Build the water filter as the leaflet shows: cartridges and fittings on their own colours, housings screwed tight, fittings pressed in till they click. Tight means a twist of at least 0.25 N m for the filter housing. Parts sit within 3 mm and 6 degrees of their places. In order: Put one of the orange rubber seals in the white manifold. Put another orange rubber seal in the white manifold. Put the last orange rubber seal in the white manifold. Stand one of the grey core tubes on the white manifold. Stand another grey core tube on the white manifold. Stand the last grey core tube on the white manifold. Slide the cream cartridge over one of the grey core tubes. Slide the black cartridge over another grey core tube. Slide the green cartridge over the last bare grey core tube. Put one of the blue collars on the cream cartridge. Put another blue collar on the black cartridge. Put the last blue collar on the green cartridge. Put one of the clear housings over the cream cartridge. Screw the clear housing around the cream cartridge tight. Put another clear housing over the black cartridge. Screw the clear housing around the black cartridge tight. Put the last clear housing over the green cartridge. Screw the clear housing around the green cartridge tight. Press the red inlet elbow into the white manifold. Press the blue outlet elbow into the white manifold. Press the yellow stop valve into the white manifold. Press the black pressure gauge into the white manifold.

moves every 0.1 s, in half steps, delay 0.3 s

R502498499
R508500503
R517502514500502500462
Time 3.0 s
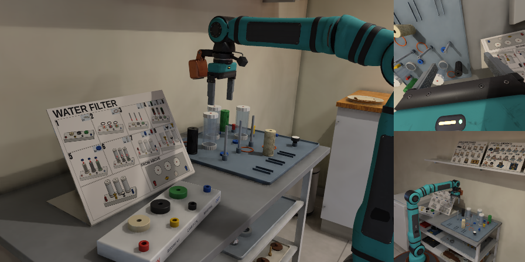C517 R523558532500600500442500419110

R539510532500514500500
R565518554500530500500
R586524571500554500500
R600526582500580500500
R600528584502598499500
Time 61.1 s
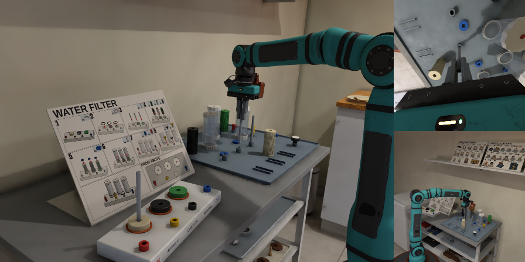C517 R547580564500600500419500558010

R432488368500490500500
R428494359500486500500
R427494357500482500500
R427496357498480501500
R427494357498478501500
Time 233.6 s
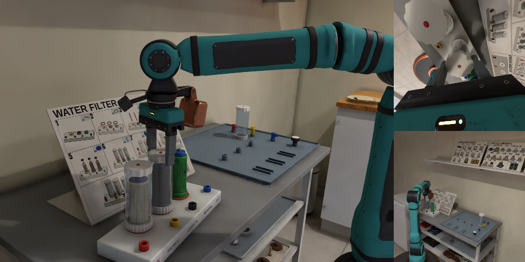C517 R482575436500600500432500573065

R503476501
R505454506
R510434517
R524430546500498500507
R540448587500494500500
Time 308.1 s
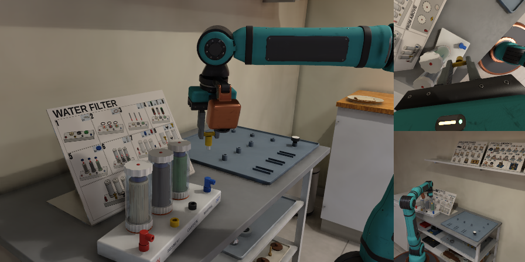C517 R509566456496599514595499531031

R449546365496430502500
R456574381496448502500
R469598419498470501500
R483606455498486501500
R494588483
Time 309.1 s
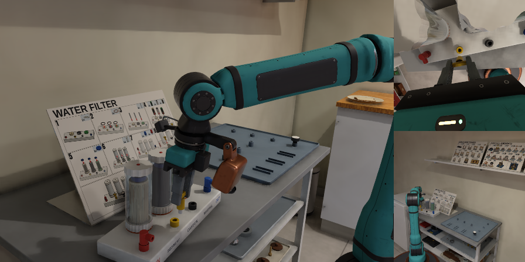C517 R494590417488599506545500589031

hold
hold
R503496503
hold
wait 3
R499502503
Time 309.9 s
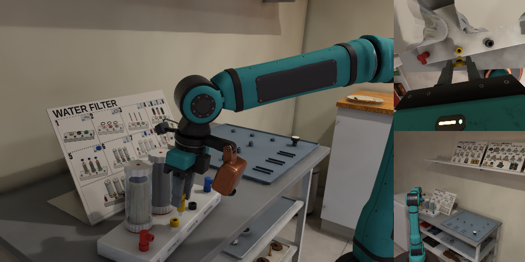C517 R494591417488599506546500589031

R494506505
R485510509
R481512511500498500500
R486512509
R495514504
R501514502
R503516501
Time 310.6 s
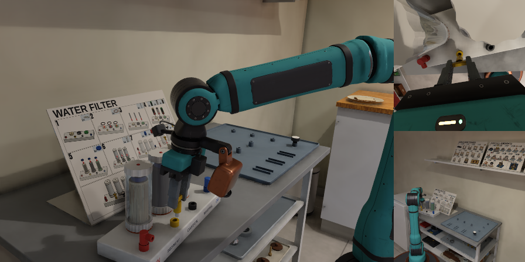C517 R492593419488599506546500589031

R503516501
R503518501
R503520501
R501522502
hold
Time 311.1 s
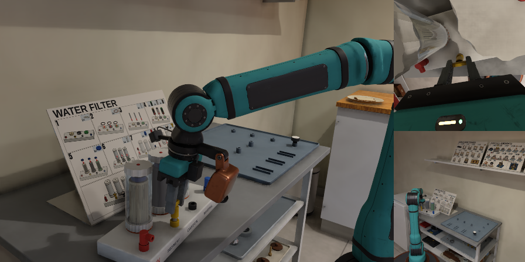C517 R491596419488599506545500589031

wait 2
R503504501
R503498501
R503496501
hold
R503494501
hold
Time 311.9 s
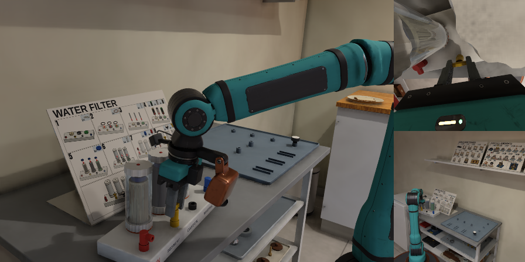C517 R491598419488599506545500589031

hold
R503494501500500500515
R503494501500500500514
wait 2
R502492499
R502478499
R506454504
R512432512
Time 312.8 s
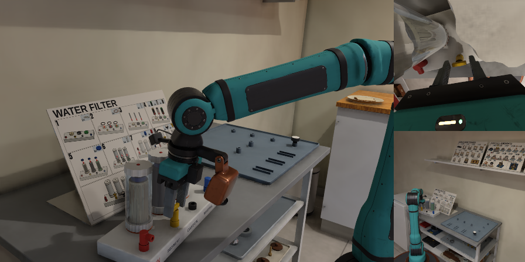C517 R491598419488599506545500589045

R529426539500504500507
R554440574500510500500
R578462607501526502500
R590486623501548502500
R595502628503572501500
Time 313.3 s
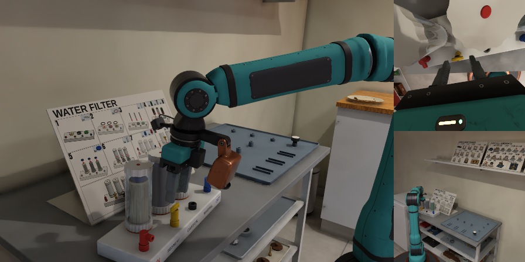C517 R493588422488599506545500589052

R591510625502592499500
R588510618504606498500
R581508608504612498500
R574508598504612500500
R569506587504612500500
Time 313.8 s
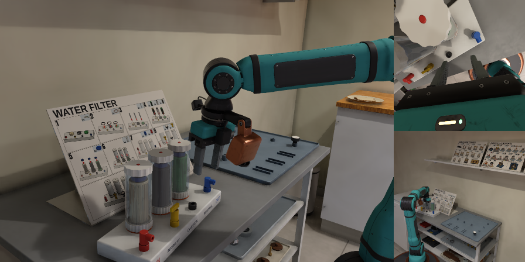C517 R511584448490599510577501564052

R566508582504612498500
R562506577504612498500
R559506574504612498500
R557506571504610498500
R555506567503610497500
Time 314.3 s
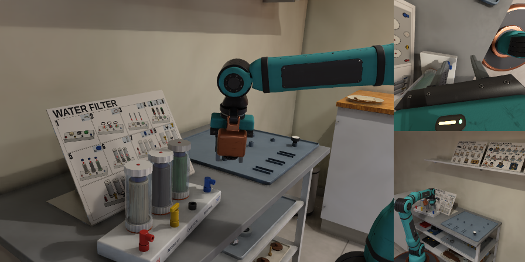C517 R527586471502599515598500482052

R554506563503612497500
R553504562503612497500
R551504562503612497500
R550504561501610497500
R547506560501610497500
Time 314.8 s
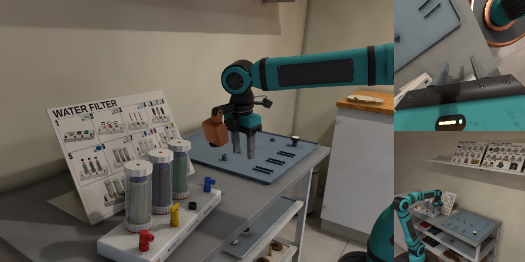C517 R540588487515599508549499413052

R547506558501610497500
R545506559501612497500
R535504548501590497500
R522502527501554497500
hold
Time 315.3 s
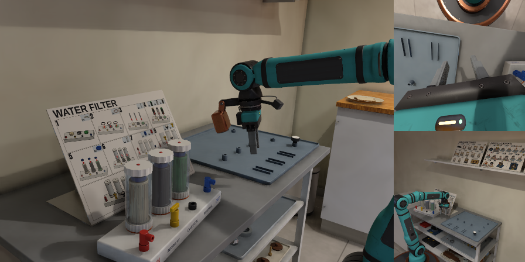C517 R551589501517598493464499407052

hold
hold
hold
hold
hold
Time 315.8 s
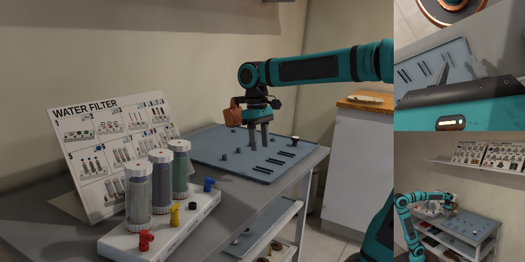C517 R555590507514598487430500429052

R500500500
hold
hold
R501498497
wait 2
R516500521500538500500
R531502543500578500500
R543504559498606501500
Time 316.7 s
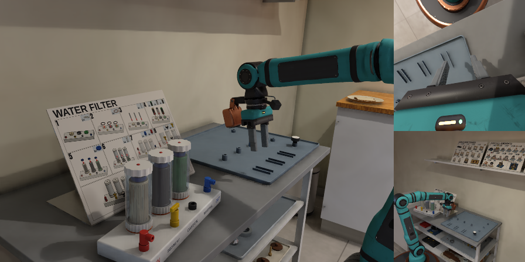C517 R555590507514598487430500429052

R544504561497610499500
R543504564497610499500
R544504566499610498500
R545504568500610500500
R545504569500610500500
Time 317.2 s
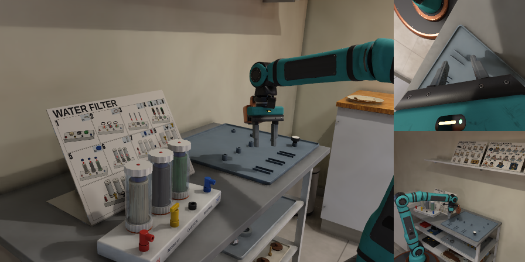C517 R562591518503598480401500485052

R547504573500610500500
R549506577500612500500
R552506579500612500500
R554506583500610500500
R559506589500610500500
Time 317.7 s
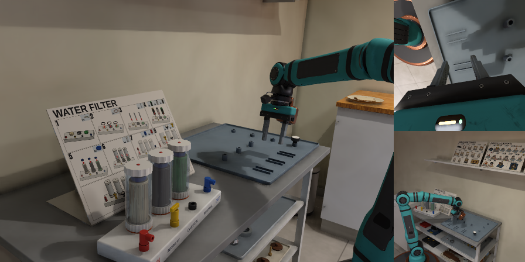C517 R572592534485598483425500566052

R564506596500610500500
R574506607501610502500
R581508617503608501500
R588510624503598501500
R590512628502584499500
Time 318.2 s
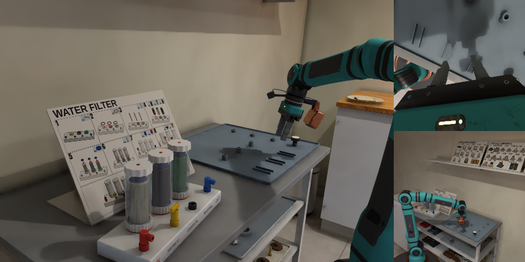C517 R585594554477597500503501600052

R587516621502560499500
R576518606502538499500
R556522573502518499500
R534522544
R515514517
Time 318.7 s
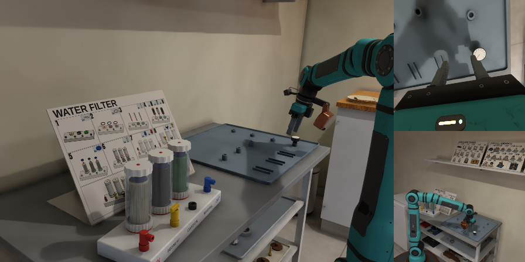C517 R604597582481597514564501577052

hold
hold
hold
hold
hold
hold
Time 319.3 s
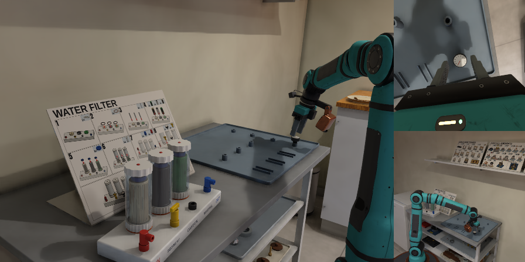C517 R609601591482597516568501574052

hold
R499502498
R501510497
R501522497
R503530497
R501526497
R501518497
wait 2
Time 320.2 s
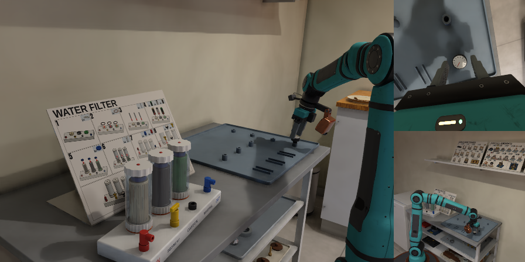C517 R609605591482597516567501574052

hold
R501496497500500500474
hold
hold
R499498498
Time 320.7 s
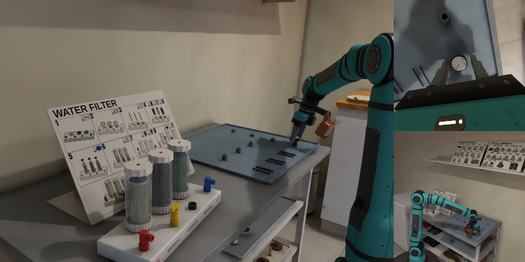C517 R610607591482597516568500574051

R499492498
R499484498
R501470497
R501458497
R501452497
R501456497
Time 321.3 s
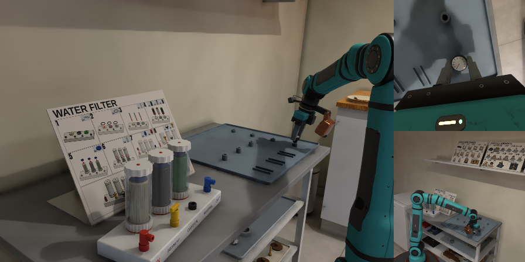C517 R609606591482597516568501574035

R501470497
R501484497
hold
hold
hold
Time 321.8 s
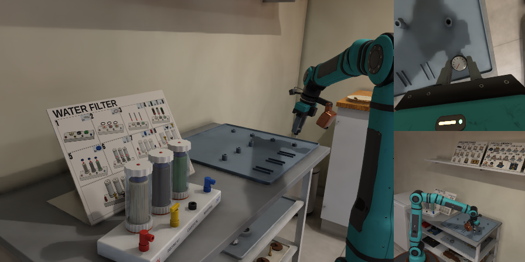C517 R610598591482597516568501574035

R493488490
R485480478
R468474449502492499500
R448474421502480499500
R427480390500456500500
R419484377498432501500
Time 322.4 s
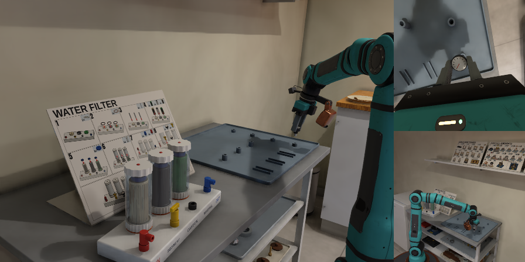C517 R608596589482597516567501574035

R418490375498410501500
R424492383499398503500
R433492394499394503500
R441494402498392501500
R447492410498390501500
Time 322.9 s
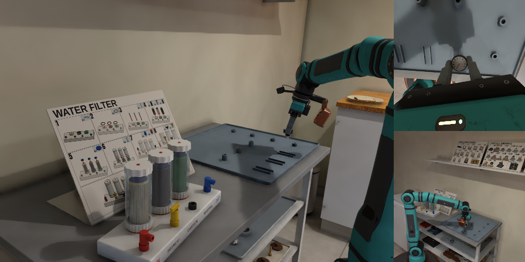C517 R592592564478597507528499596035

R450494415498390501500
R455494422498390501500
R458494424498392501500
R460494428498392501500
R464494431498392501500
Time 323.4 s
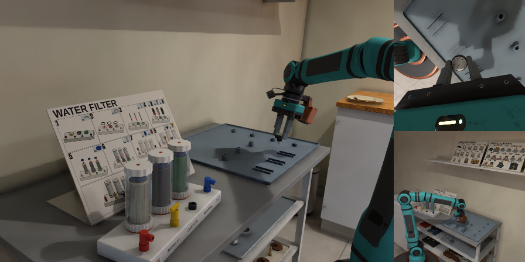C517 R579591543480597487446500584035

R464494433498392501500
R465494435498392501500
R465494439498392501500
R466494441498392501500
R467496443499392503500
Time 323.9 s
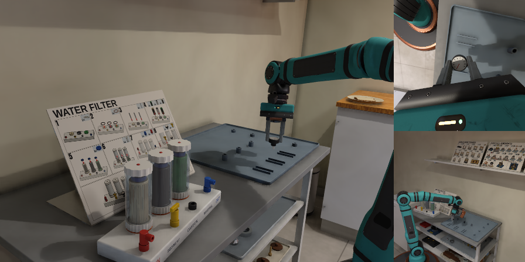C517 R570590527498597476401501513034

R468496444501392502500
R468496444501394502500
R466494445500394500500
R464494446498394501500
R462494447498392501500
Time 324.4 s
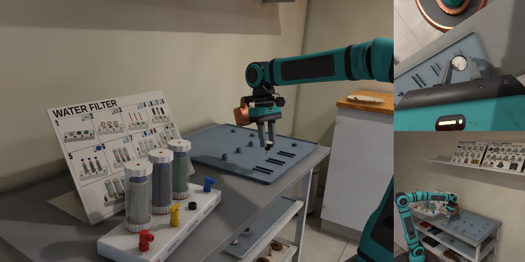C517 R563590514516597483426501433034

R462496447498392501500
R462496447498394501500
R460494446498394501500
R457494445499394503500
R454496444499392503500
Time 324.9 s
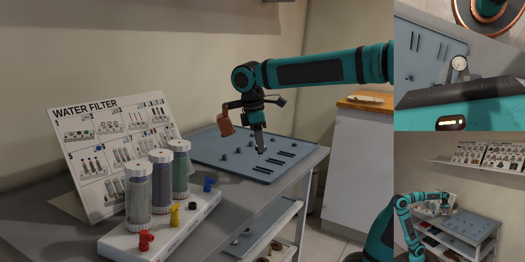C517 R554589502524597501502500400034

R455496441499392503500
R452496439500392500500
R450494435500394500500
R447494432498394501500
R445494429498392501500
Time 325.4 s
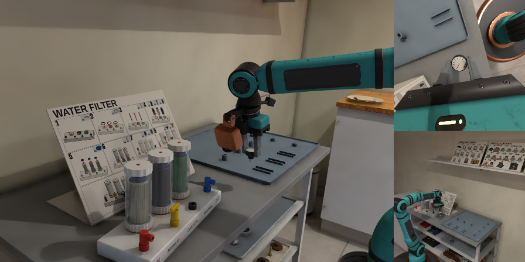C517 R544588489515597519577500436034

R440494422498392501500
R436494415498392501500
R429494403496392502500
R424494392496394502500
R415494378496406502500
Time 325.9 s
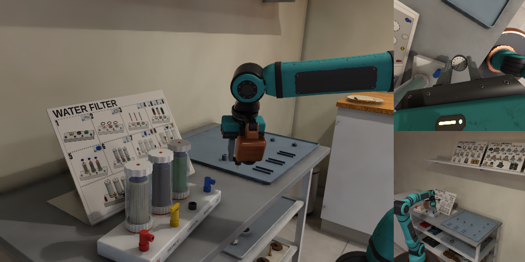C517 R532587473497597525599499516034

R413498373498420501500
R419510381498446501500
R431524398498470501500
R455532431
R475532461
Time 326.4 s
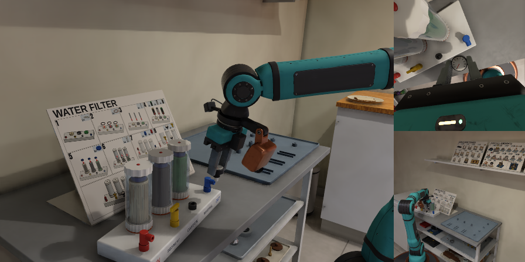C517 R514586447482597516561499579034

R491520486
hold
R502500499
hold
hold
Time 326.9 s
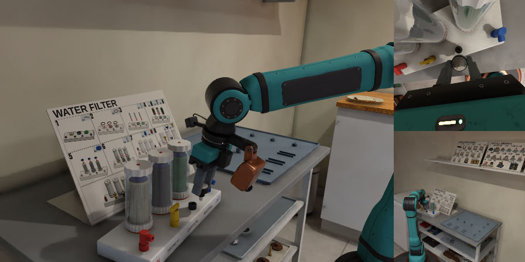C517 R506593435480597513555500584034

hold
hold
hold
R503498501
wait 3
R497502503
R491506509
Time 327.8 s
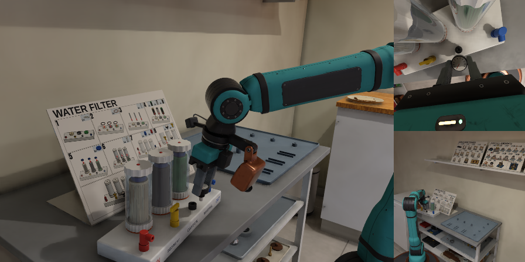C517 R506593435480597513555500584034

R480508514
R474510516
R478512515
R487514510
R497514503
R500514500
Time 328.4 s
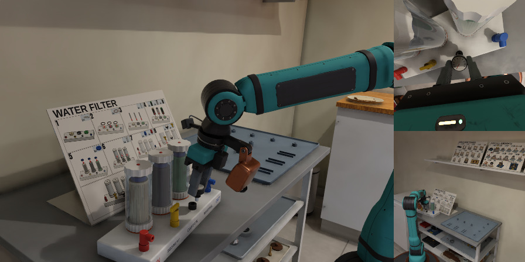C517 R503594438480597513555500584034

R502518499
R502520499
R502520499
R502516499
R500514500
